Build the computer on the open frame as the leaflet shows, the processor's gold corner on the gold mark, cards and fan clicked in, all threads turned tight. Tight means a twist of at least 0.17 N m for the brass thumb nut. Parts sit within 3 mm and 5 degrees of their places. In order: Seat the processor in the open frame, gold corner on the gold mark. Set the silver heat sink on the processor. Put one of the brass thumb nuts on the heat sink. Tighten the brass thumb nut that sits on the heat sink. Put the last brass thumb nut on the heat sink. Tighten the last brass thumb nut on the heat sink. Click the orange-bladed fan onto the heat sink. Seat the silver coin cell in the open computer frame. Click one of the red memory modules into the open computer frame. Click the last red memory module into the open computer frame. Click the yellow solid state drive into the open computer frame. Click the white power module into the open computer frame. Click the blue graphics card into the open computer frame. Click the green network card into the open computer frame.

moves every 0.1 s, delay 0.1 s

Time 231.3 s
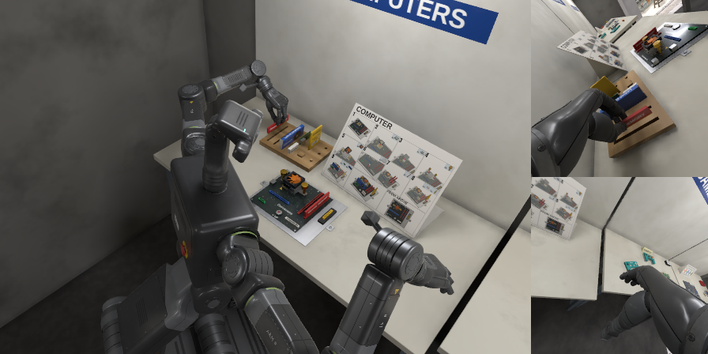C544 R579694370500600500593500537096t515488623i521606624m504606625r487607622l472604602e526705321 L513757603512599490426515566000t515461624i524446625m506446625r490459557l478459551e433715578

Lr500498499
L500497499
L500486497
L501475493
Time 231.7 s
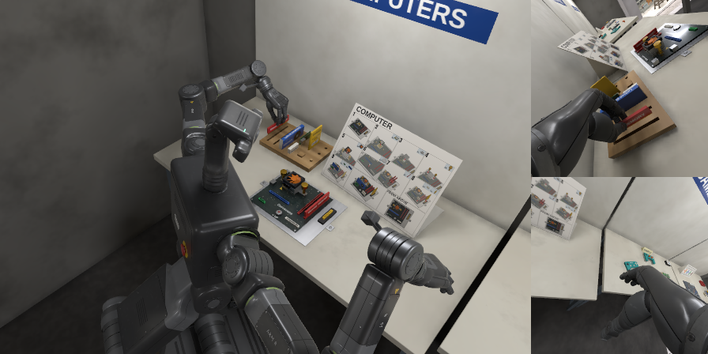C544 R579694370500600500593500537096t515488623i521606624m504606625r487607622l472604602e526705321 L514757602512599489426516565000t515461624i524446625m506446625r490457556l478458551e434715578

L505468481
L509468468
L511475456500501500500
L512485450
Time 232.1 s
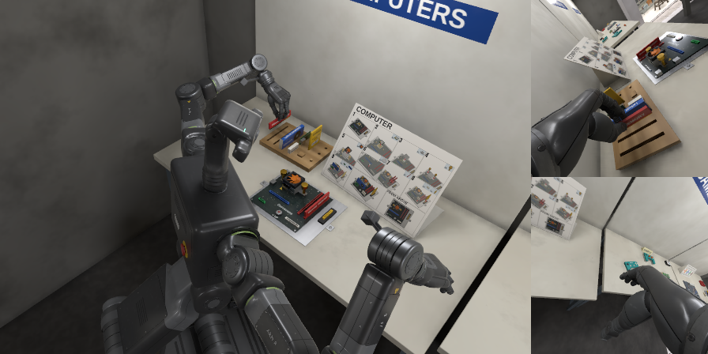C544 R579694370500600500593500537096t515488623i521606624m504606625r487607622l472604602e526705321 L515746595512599489426516565000t515461624i524446625m506446625r490457556l478458551e432714578

L514493447
L514498447
L514500446
L514500447500501500500
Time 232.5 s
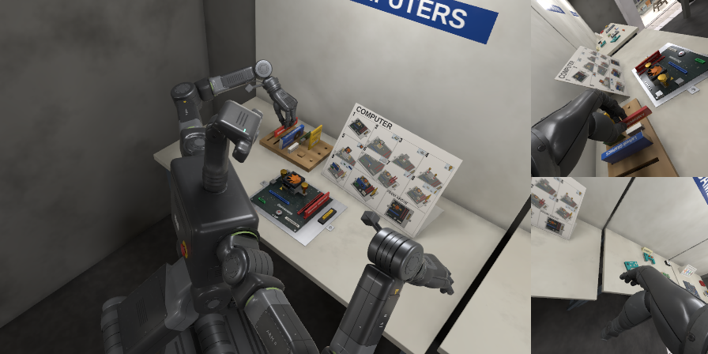C544 R579694370500600500593500537096t515488623i521606624m504606625r487607622l472604602e526705321 L521742574511599490427515566000t515461624i524446625m506446625r490457556l478458551e428713577

L514499447
L514499447
Re500500501 L514499447e514498503
L514499446e518497504
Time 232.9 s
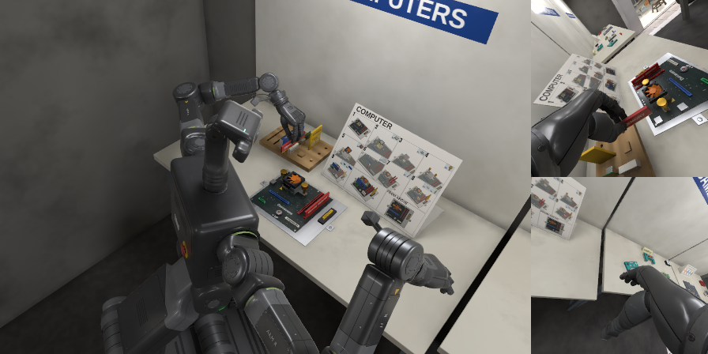C544 R579694370500600500593500537096t515488623i521606624m504606625r487607622l472604602e526705321 L527742552511599490427515567000t515461624i524446625m506446625r490457556l478458551e431714577

L513499447500501499500
L513500447
L514500448
L514502448
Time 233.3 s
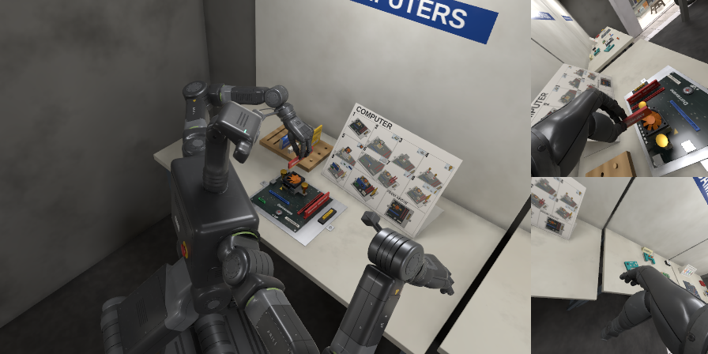C544 R579694370500600500593500537096t515488623i521606624m504606625r487607622l472604602e527705321 L533742530511599490428515567000t515461624i524446625m506446625r490457556l478458551e441713579

L513509449e538499500
L512518453e539500497
L509528463500501500500e533505496
L506535474e523511497
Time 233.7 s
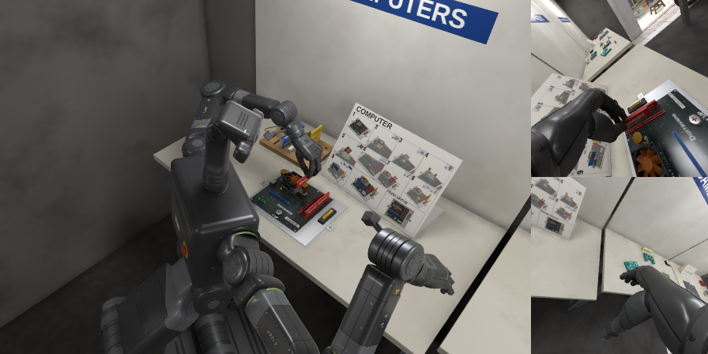C544 R579694370500600500593500537096t515488623i521606624m504606625r487607622l472604602e527705321 L539746509511599490428515568000t515461624i524446625m506446625r490457556l478458551e457713579

L503534487
L500527496
L499514500
hold
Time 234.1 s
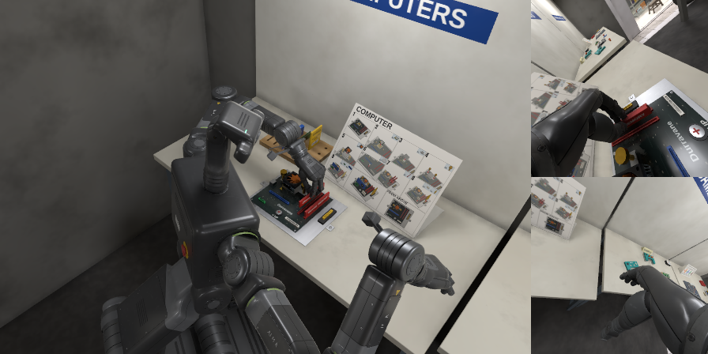C544 R579694370500600500593500537096t515488623i521606624m504606625r487607622l472604602e527706321 L541759502511599490428515568000t515461624i524446625m506446625r490457556l478458551e463717578

hold
hold
Lt507455470m498523484
hold
L499499502
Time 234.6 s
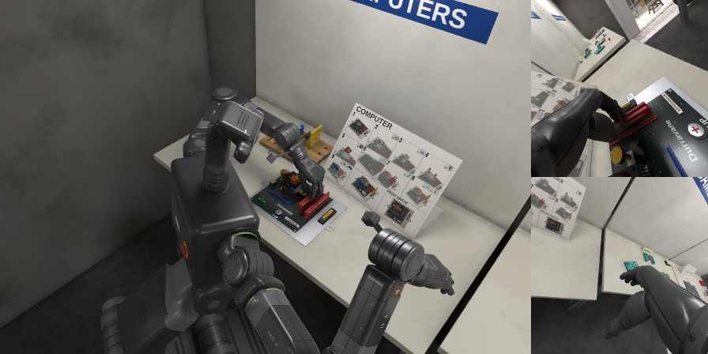C544 R579694370500600500593500537096t515488623i521606624m504606625r487607622l472604602e527706321 L541761502511599490428515568000t515461624i524446625m506446625r490457556l478458551e463718578

hold
L499500502
hold
hold
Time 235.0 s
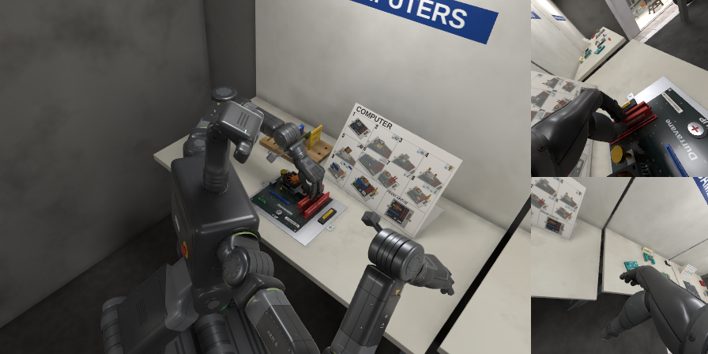C544 R579694370500600500593500537096t515488623i521606624m504606625r487607622l472604602e527706321 L540761502511599490428515568000t515461624i524447625m507446625r490457556l478458551e462718578

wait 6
L500500501
L500502501500499501500
L500504501501498502500
L500505501501498502500
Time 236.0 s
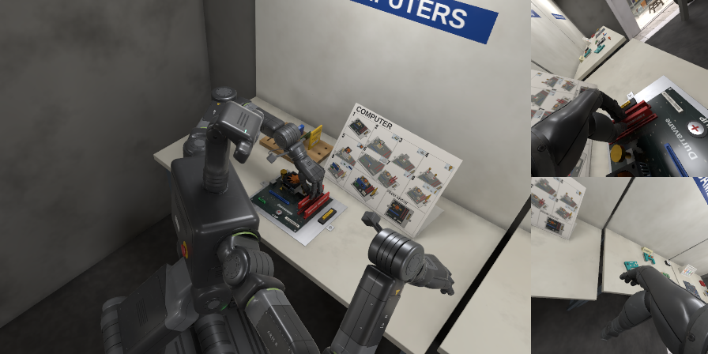C544 R579694370500600500593500537096t515488623i521606624m504606625r487607622l472604602e527706321 L541761502510599490428514568000t515461624i524447625m507446625r490457556l478458551e462718578

L501505501501499501500
L500504500
L499503500
L499502500
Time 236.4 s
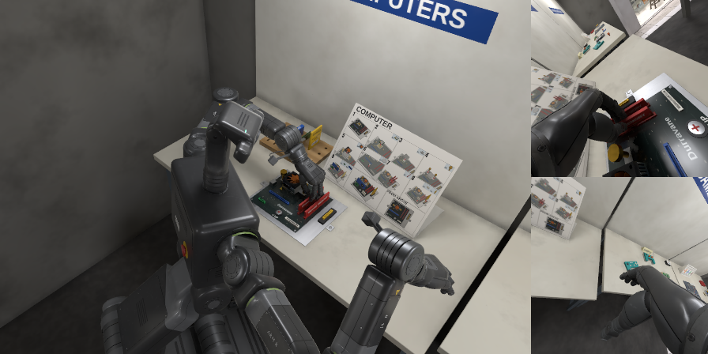C544 R579694370500600500593500537096t515488623i521606624m504606625r487607622l472604602e527706321 L541763502509599491426512567000t515461624i524447625m507446625r490457556l478458551e464719578

L500503501
L500503501
L499503501
L499502501
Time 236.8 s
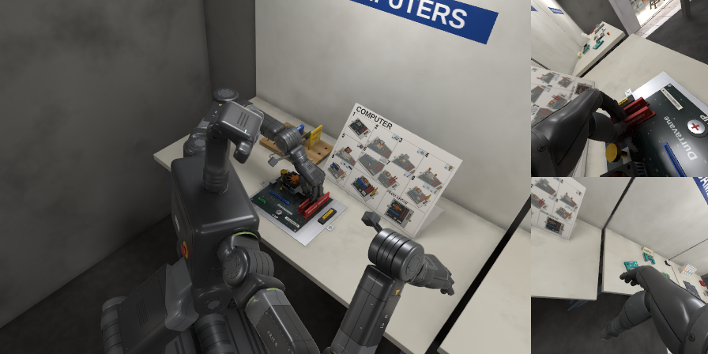C544 R579694370500600500593500537096t515488623i521606624m504606625r487607622l472604602e527706321 L541765502509599492427512567000t515461624i524446625m507446625r490457556l478458551e464719578

L500502501
L500501500
hold
hold
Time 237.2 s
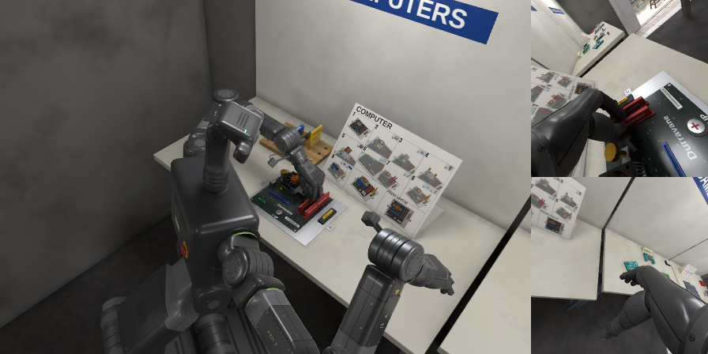C544 R579694370500600500593500537096t515488623i521606624m504606625r487607622l472604602e527706321 L541765502509599492426513567000t515461624i524446625m507446625r490457556l478458551e464719578

L499503501
L499505501
L498507502
L498509502
L498511503
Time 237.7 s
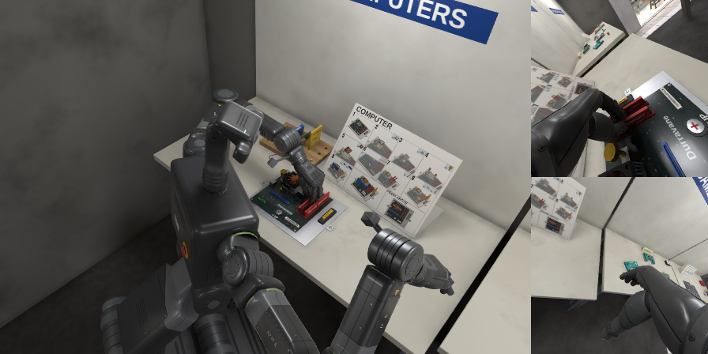C544 R579694370500600500593500537096t515488623i521606624m504606625r487607622l472604602e527705321 L541766502510599491427513567000t515461624i524446625m507446625r490457556l478458551e463720578

L498512503
L498512503t508455469i494524487m497523486
hold
hold
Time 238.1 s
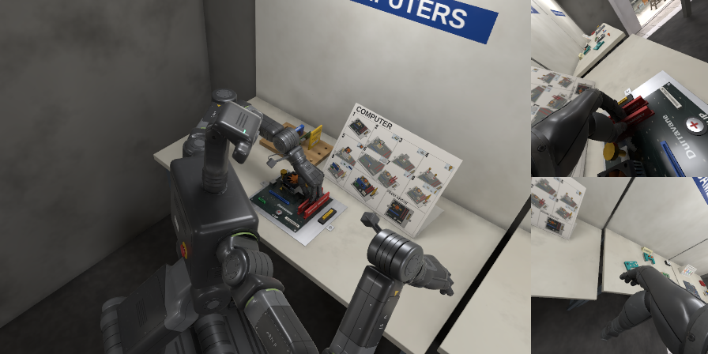C544 R578694369500600500593500537096t515488623i521606624m504606625r487607622l472604602e527706321 L540766503511599491427514567000t515460624i524446625m507445625r490457556l478458551e463720578

L498514502
L498516503
L498517503
L498518503
hold
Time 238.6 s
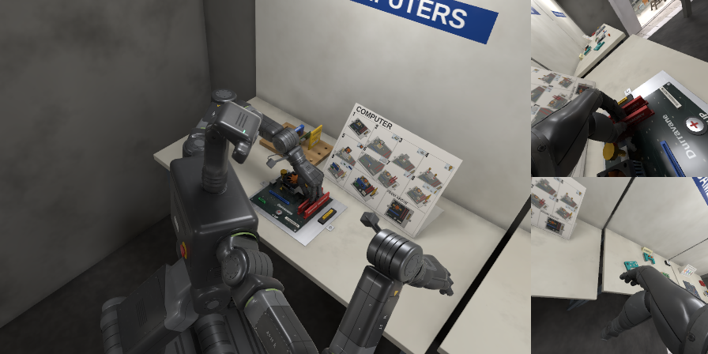C544 R578694369500600500593500537096t515488623i521606624m504606625r487607622l472604602e527706321 L540766503512599491427515567000t515460623i524446625m507445625r490457556l478458551e462720578

L498518503
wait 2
L498520502
L498522502
hold
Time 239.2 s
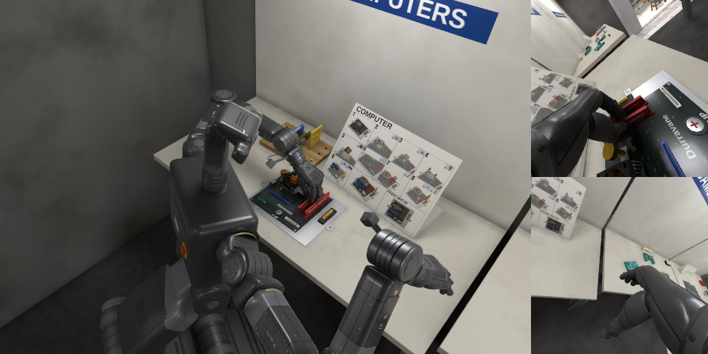C544 R578694369500600500593500537096t515488623i521606624m504606625r487607622l472604602e527705321 L541766503512599491427515567000t515460623i523446625m507446625r490457556l478458551e462720578

hold
L499512502
L500505501t505464480i496519491m498518490
L500504500t501487495i499507497m499507496
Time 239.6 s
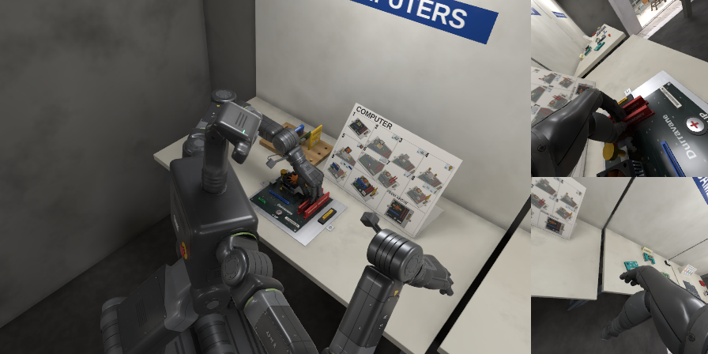C544 R578694369500600500593500537096t515488623i521606624m504606625r487607622l472604602e527706321 L541766503511599491427514567000t515460623i523446625m507445625r490457556l478458551e462720578

L500504501t500501500i501500500m501500500
Li501499500m501499500
Lt500501500i500498500m500498500
Lt500501500i500498500m500497500
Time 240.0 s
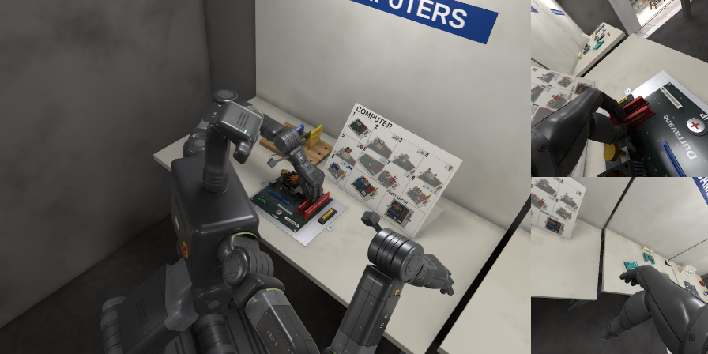C544 R579694370500600500593500537096t515488623i521606624m504606625r487607622l472604602e527706321 L541766502510599491427513567004t515463624i524444626m507445625r490457556l478458551e463720578

Lt500505500i500495500m500493500r500501501l500501501
Lt500506500i500495500m500491500r500501502
Lm499490501r500502506l501502505
Lm499490502r500501504l501501504
Lm499490503
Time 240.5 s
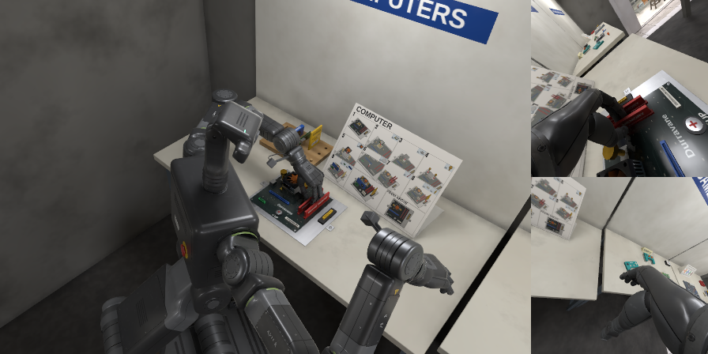C544 R578694370500600500593500537096t515488623i521606624m504606625r487607622l472604602e527705321 L540766503510599491427513567013t515468624i524438626m507442623r490459558l478460553e463720578

Lm500490503r500502503l500500502
Lr500502503
Lm500490504r500501503l500500502
Lm500489505l500500502
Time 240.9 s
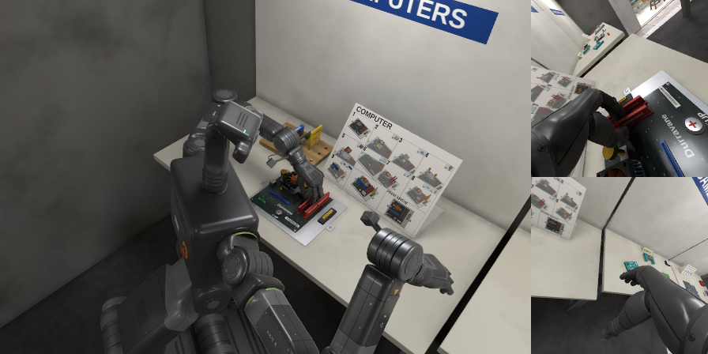C544 R578694370500600500593500537096t515488623i521606624m504606625r487607622l472604602e527705321 L540766503510599491427513567015t515469624i524438626m506440623r491461563l478460557e463720578

Lr500500502
L502496501t500502501i500498500m500486504r500499501l500500502
L503483503m500485504r500499501e502489500
L505471512501500502500
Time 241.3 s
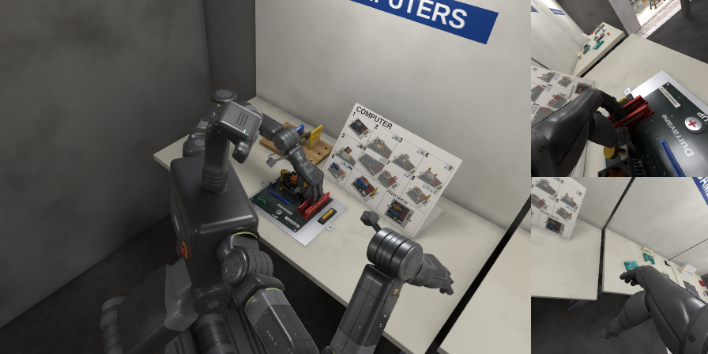C544 R578694370500600500593500537096t515488623i521606624m504606625r487607622l472604602e527706321 L540765503510599491427513567020t515470624i524437626m506434626r491460565l478460559e463720578

L506466528m500497500
L506467542501499502500m500507498
L506469549501499502500m500509498
L506471550502500502500m500507498
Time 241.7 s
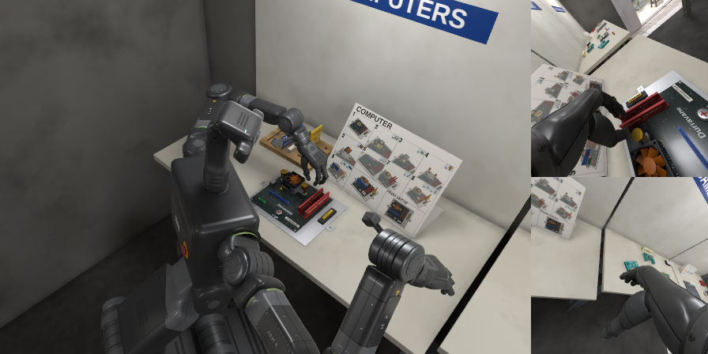C544 R579694370500600500593500537096t515488623i521606624m504606625r487607622l472604602e527705321 L543752515507599493426510566023t515471625i524436626m506430627r491460566l478460560e459714579

L507474551502500502500
L508477551502500502500
L508481552502500502500
L508484553502500502500e502494500
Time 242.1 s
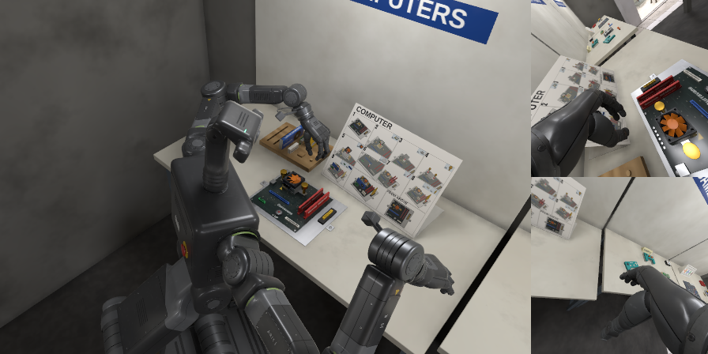C544 R579694370500600500593500537096t515488623i521606624m504606625r487607622l472604602e527705321 L545741536505600495426507567020t515471625i524436626m506435625r491460566l478460560e455712579

L508488556502499502500e507492499
L508494556503499503500
L508498556
L507503554502500502500
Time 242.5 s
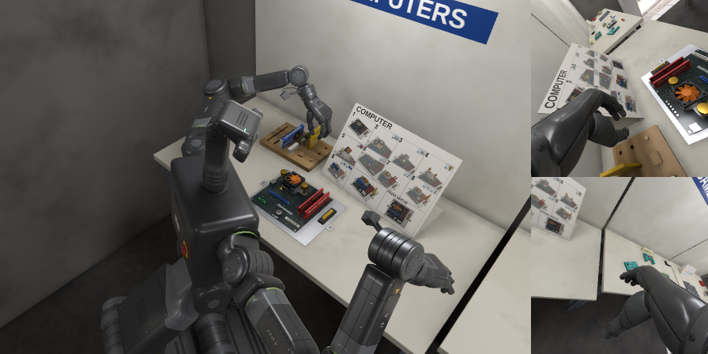C544 R579694370500600500593500537096t515488623i521606624m504606625r487607622l472604602e526705321 L549737559501600498425502566020t515471625i524436626m506435625r491460566l478460560e457710579

L508505554502500502500
L507509545
L504515532502500501500
L501514517
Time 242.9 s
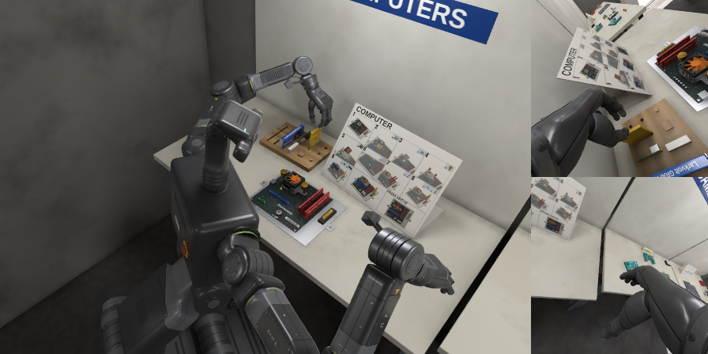C544 R579694370500600500593500537096t515488623i521606624m504606625r487607622l472604602e526705321 L551740579499600499425500566020t515471625i524436626m506435625r491460566l478460560e464710578

L500508507
hold
hold
L499499499
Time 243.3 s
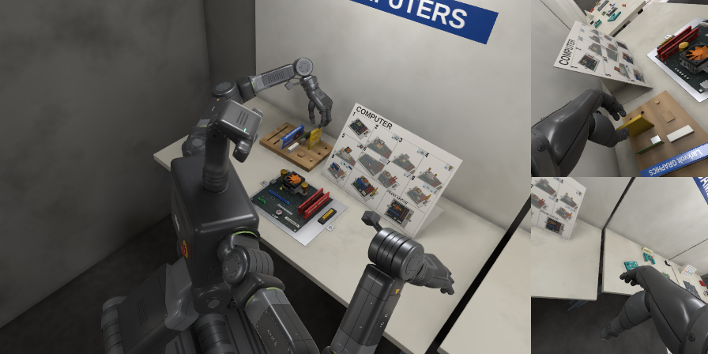C544 R579694370500600500593500537096t515488623i521606624m504606625r487607622l472604602e526705321 L552743582499600500425499566020t515471625i524436626m506435625r491460566l478460560e466712578

hold
hold
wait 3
L499509499500499499500
L498519499
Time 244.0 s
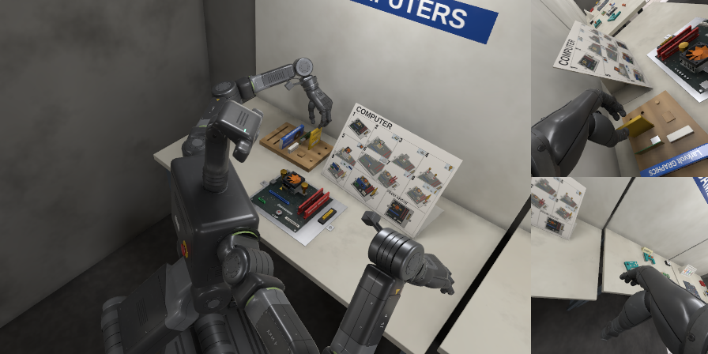C544 R579694370500600500593500537096t515488623i521606624m504606625r487607622l472604602e526705321 L552743582499600500425499566020t515471625i524436626m506435625r491460566l478460560e465712578

L497522499
L499517500e496503501
L500510500
hold
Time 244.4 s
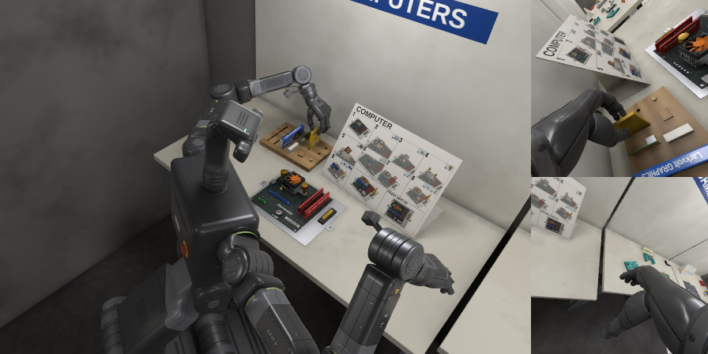C544 R579694370500600500593500537096t515488623i521606624m504606625r487607622l472604602e527705321 L551752582499600501425499566020t515471625i524436626m506435625r491460566l478460560e463714578

hold
Lt500496500i500504500m500503500
Lt500494500i500506500m500505500
L499499500t500494500i500506500
Lt500494500i500506500m500505500
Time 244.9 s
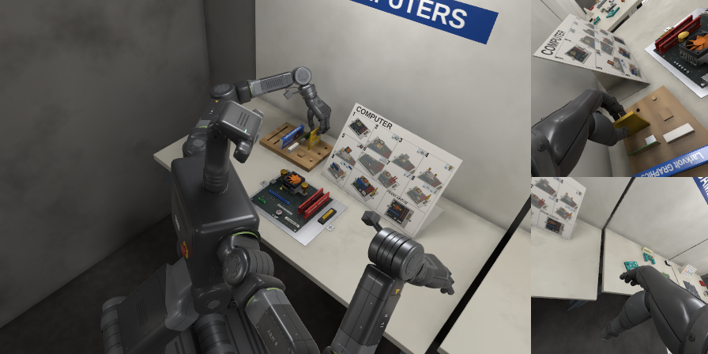C544 R579694370500600500593500537096t515488623i521606624m504606625r487607622l472604602e527705321 L551752582500600500425499566014t515468625i524439626m506438625r491460566l478460560e463714578

Lt500494500i500506500m500505500
Lt500494500i500507500m500505500
Lt500499499i500502499m500505500
Lt501487496i498507497m500504498
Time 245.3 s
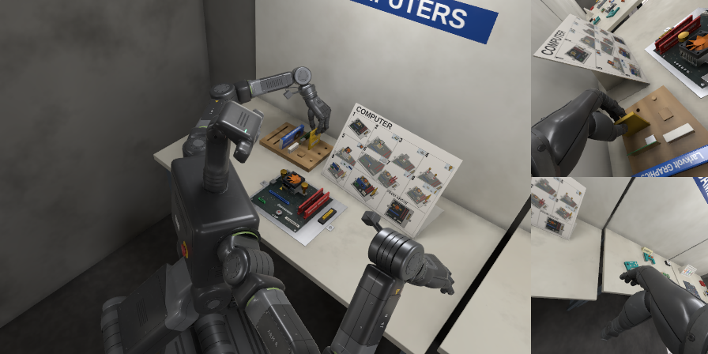C544 R579694370500600500593500537096t515488623i521606624m504606625r487607622l472604602e527705321 L551752582500600500425499566004t515463626i525445627m506443626r491460566l478460560e463714578

Lt504467485i496515493m499512493r499500498l501500498
Lt507452471i494524488m499519487r500500497
Lt508450465i493527485m499522485r500500497l501500497
Lt509451466r500500497
